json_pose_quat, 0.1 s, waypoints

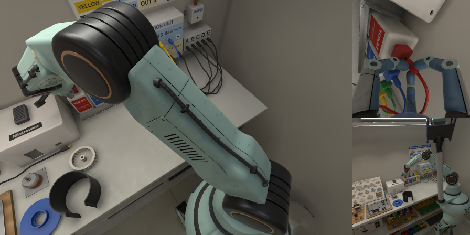R 661 290 195, 69 -10 -72, 72 -2 70, 13, tips 0 -14 131, 14 7 132, -14 6 132. Base. Head -32 58. Camera 28 173 695, 45 -28 -85, -53 -85 0
{"arm": {"position": [0.661, 0.290, 0.195], "rotation": [0.294, 0.676, 0.633, 0.236], "gripper": 0.013, "thumb": [0.000, -0.014, 0.131], "index": [0.014, 0.007, 0.132], "middle": [-0.014, 0.006, 0.132]}, "base": [0.000, 0.000, 0.000], "head": [-0.557, 1.011]}

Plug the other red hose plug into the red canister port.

{"arm": {"position": [0.660, 0.289, 0.185], "rotation": [0.292, 0.677, 0.634, 0.233], "gripper": 0.000, "thumb": [0.000, -0.010, 0.131], "index": [-0.004, 0.001, 0.118], "middle": [0.005, 0.003, 0.119]}, "base": [0.000, 0.000, 0.001], "head": [-0.550, 1.002]}
